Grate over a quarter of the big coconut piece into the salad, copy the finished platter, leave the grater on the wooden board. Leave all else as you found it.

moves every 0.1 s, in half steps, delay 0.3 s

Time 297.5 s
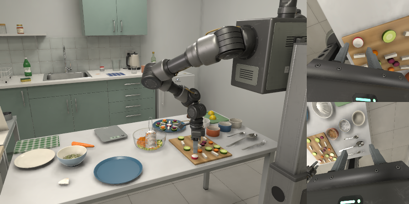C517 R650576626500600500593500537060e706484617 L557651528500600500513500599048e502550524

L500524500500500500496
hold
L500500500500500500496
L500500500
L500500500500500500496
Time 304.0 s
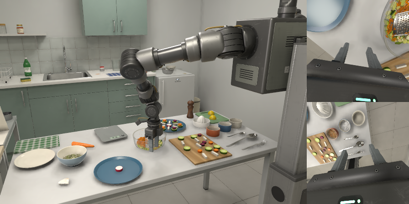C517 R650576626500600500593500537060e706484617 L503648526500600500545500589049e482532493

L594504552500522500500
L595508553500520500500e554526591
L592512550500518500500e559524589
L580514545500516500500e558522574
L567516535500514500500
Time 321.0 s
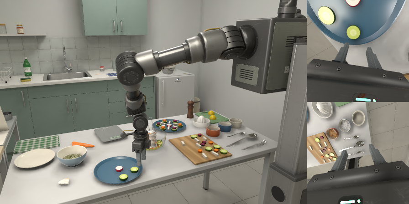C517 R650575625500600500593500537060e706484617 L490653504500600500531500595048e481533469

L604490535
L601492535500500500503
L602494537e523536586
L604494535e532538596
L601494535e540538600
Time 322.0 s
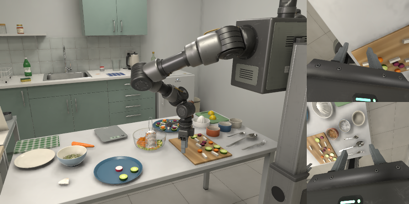C517 R650576626500600500593500537060e706484617 L545647524500600500531500595051e492548507

L602504537e596530589
L604506535e600524581
L604510535e607508583
L599512534e605504571
L590512531e593512547
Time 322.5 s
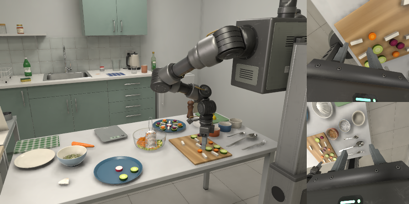C517 R650576626500600500593500537060e706484617 L573648533500600500531500595051e515558534

L572512526e573514527
L543508513
hold
hold
hold
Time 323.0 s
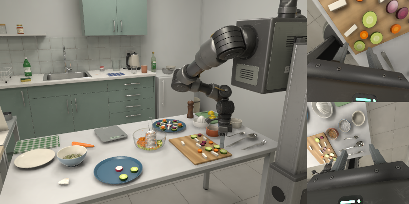C517 R650576626500600500593500537060e706484617 L598651542499600500531500595051e541561549

hold
hold
hold
hold
hold
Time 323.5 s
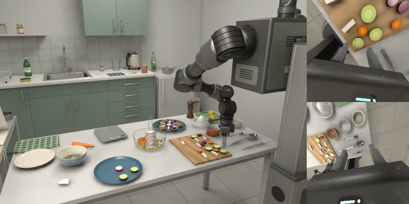C517 R650576626500600500593500537060e706484617 L599651542500600500531500595051e543561549

hold
hold
L500524500
L503546500500500500496
L502552499
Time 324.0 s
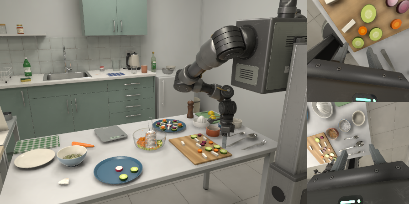C517 R650576626500600500593500537060e706484617 L599651542500600500531500595051e542561549

L500542497
L499524498500500500496
L500508500
L501500502500500500496
hold
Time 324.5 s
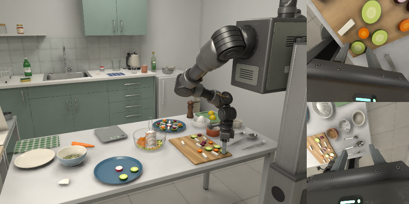C517 R650576626500600500593500537060e706484617 L600660542500600500531500595047e543567546

L500500500502500499496
hold
L499500498500500500496
hold
L500500500500500500506
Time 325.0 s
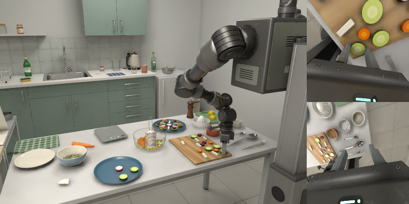C517 R650576626500600500593500537060e706484617 L600662543500600500531500595039e543568545

hold
hold
L487470498500496500500
L469442495500492500500
L438446489500486500500e436460499
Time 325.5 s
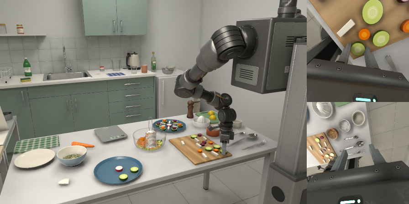C517 R650576626500600500593500537060e706484617 L600662542500600500531500595037e543568545

L409466483500480500500
L393478478498478501500
L391486477497480500500
L390490478500480500500
L393492478500476500500
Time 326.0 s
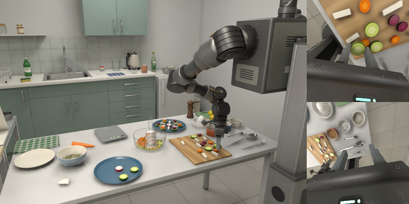C517 R650576626500600500593500537060e706484617 L587652540500600501521499598037e530560544

L393494478500472500500e409462417
L393496478500470500500e419460414
L390498478500470500500e427462407
L391498480500472500500e437464407
L390500478500474500500e446464409
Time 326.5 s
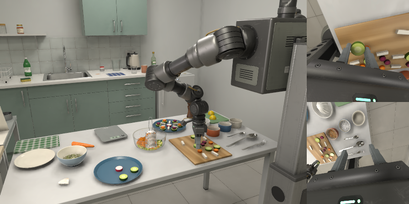C517 R650576626500600500593500537060e706484617 L558649535500600500499500600037e503552525

L391500480500474500500e457464416
L394502480501472502500e467468423
L391502480501472502500e473468431
L393504478500472500500
L391506480500470500500
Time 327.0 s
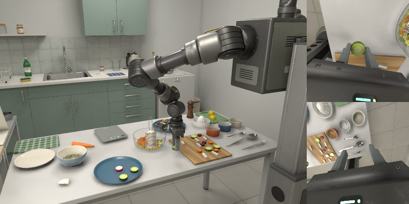C517 R650575626500600500593500537060e706484617 L529649529500600500473500596037e487542501

L391508480500474500500
L391510480500476500500
L393514478500478500500
L395516479501478502500
L405516481501480502500
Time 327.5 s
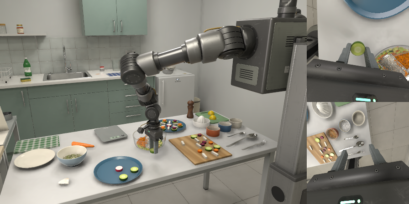C517 R650576626500600500593500537060e706484617 L499650524500600500449500586037e482536485

L420516486501482502500e501504507
L455510491e501502510
L486502499e501502502
L500498500498500501500e500502503
hold
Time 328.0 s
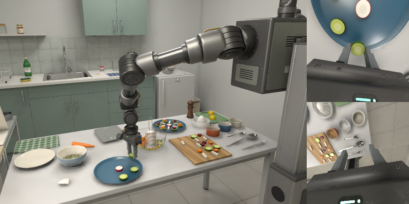C517 R650576626500600500593500537060e706484617 L473655519500600501434500575037e482536481

hold
hold
hold
hold
L500520500
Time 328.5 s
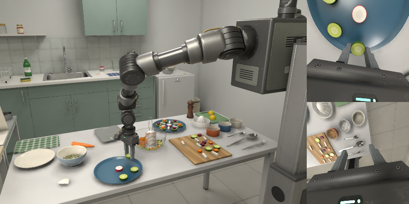C517 R650576626500600500593500537060e706484617 L471655518500600500433500574037e482536482

L501538502
L503542500
L500534500500500500512
L499520498
hold
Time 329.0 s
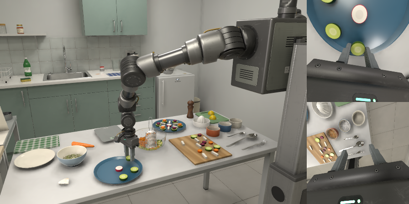C517 R650576626500600500593500537060e706484617 L471659518500600500433500574037e483539484

hold
hold
hold
hold
hold
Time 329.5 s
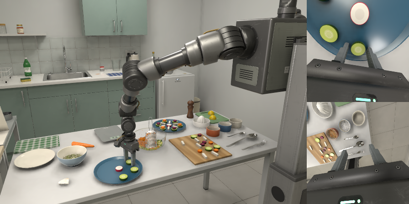C517 R650576626500600500593500537060e706484617 L471664518500600500433500574049e484543486

hold
L510468502500502500500
L521440506500508500500
L544434515500520500500
L571444521500532500500
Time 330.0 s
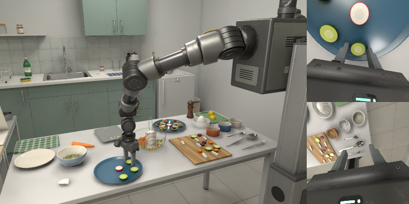C517 R650576626500600500593500537060e706484617 L471664518500600500433500574049e484542486

L589452527500536500500
L594458530500534500500e497482518
L595466532499532498500e500488531
L593474529499530498500e504498539
L580484524499532498500e505504540
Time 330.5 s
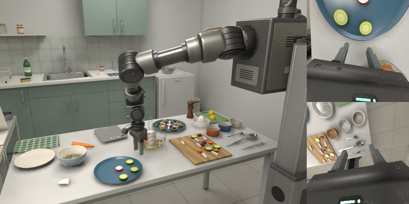C517 R650576626500600500593500537060e706484617 L485649522499600500450500586049e481533481

L567490520500534500500e507506539
L562492521502536499500
L566492522500538500500
L571494521500538500500
L575494523499538498500
